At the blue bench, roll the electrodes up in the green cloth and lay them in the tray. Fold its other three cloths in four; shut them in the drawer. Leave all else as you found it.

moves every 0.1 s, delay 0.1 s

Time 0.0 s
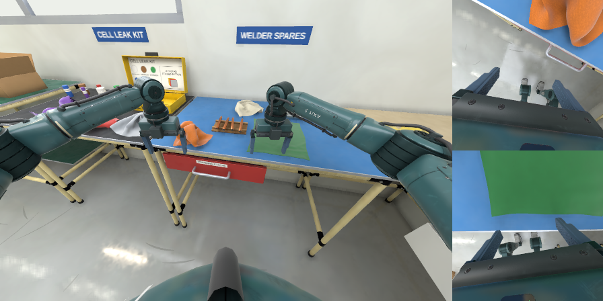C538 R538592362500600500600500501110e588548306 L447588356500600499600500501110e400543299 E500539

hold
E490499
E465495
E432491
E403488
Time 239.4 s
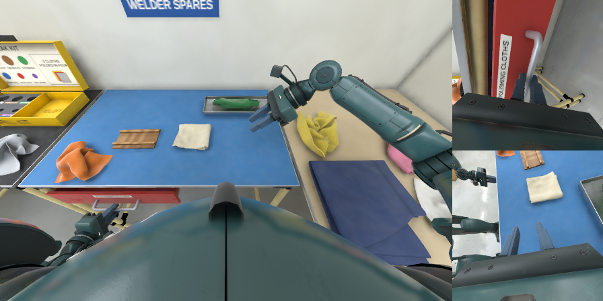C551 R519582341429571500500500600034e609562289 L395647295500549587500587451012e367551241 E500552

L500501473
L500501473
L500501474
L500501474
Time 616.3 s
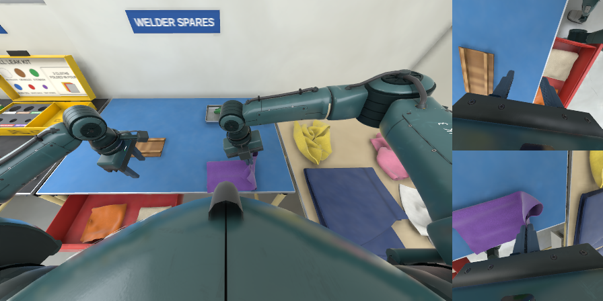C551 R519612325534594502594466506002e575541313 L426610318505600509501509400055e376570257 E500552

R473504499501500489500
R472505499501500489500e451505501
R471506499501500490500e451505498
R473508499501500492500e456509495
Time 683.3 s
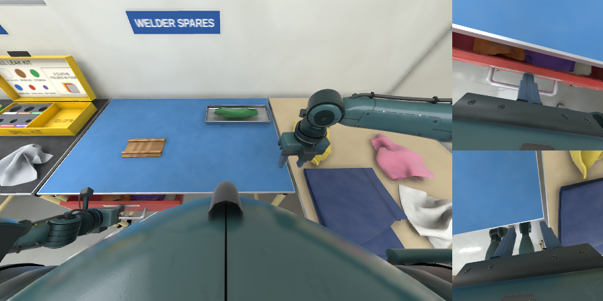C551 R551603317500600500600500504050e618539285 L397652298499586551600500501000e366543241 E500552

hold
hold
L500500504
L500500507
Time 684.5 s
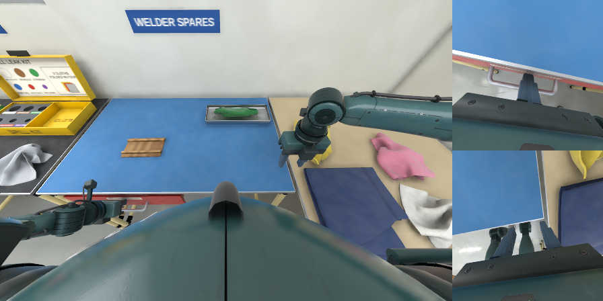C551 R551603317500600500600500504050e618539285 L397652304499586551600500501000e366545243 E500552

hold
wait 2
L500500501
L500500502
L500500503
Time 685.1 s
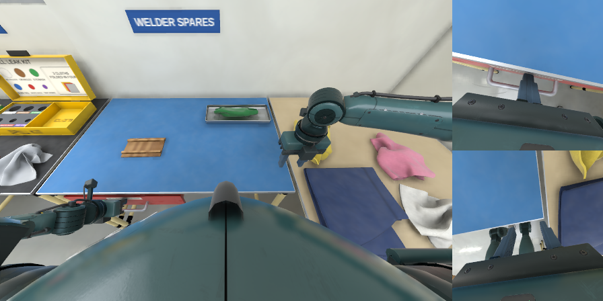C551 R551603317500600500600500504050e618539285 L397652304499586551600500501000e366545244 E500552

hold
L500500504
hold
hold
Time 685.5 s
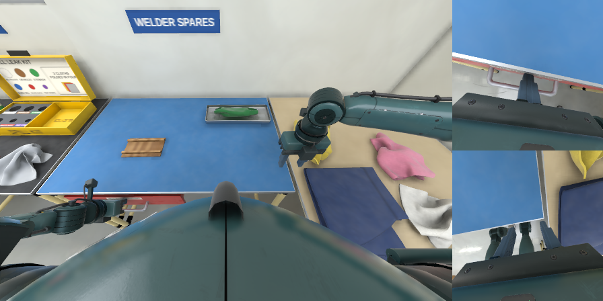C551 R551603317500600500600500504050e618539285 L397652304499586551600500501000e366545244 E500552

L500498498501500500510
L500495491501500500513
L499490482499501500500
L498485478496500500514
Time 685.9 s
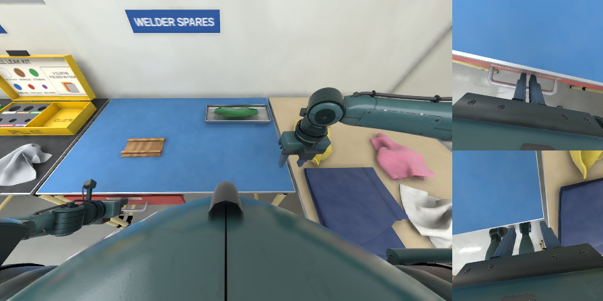C551 R551603317500600500600500504050e619539285 L397651302499586551600500501012e366544242 E500552

L495481479494500500500
L493478481493500500518
L491476483492500499500
L490475486491500500515
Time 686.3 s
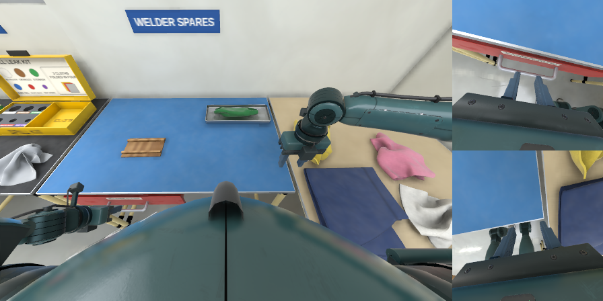C551 R551603317500600500600500504050e618539285 L395643294499590544600500501035e365536232 E500552

L490475490491500500500
L490476492490500500511
L489475493489500500500
L489475494489500500508
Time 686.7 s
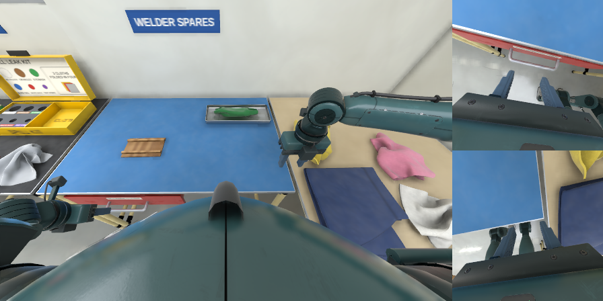C551 R551603317500600500600500504050e618539285 L391632289499595532600500502059e367527225 E500552

L490477495490501500500
L491479496492501499503
L493484497493500499500
L495489498495499500500
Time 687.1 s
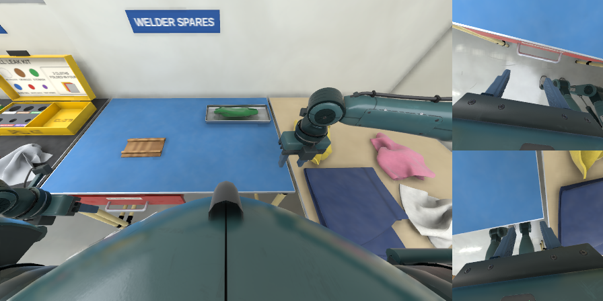C551 R551603317501600500600499504050e618539285 L386622287500598518600500501070e368520222 E500552

L497494500
hold
hold
hold
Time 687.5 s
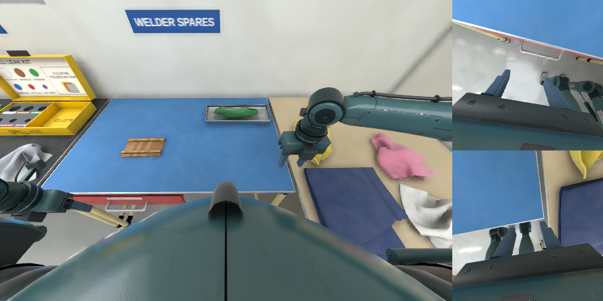C551 R551603317500600500600500504050e618539285 L385619286500599514600500501070e369520221 E500552

hold
hold
hold
hold
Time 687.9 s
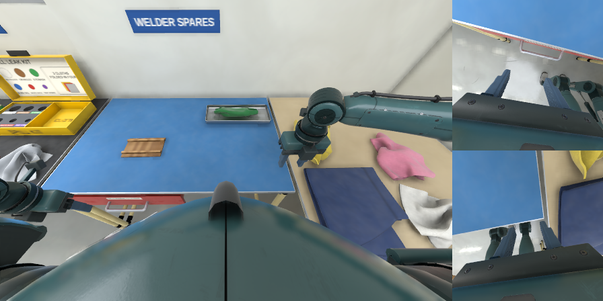C551 R551603317500600500600500504050e618539285 L385619286500599514600500501070e369520221 E500552

hold
hold
hold
hold
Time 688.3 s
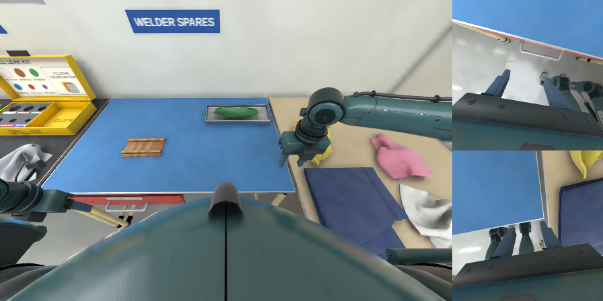C551 R551603317500600500600500504050e618539285 L385619286500599514600500501070e369520221 E500552

done
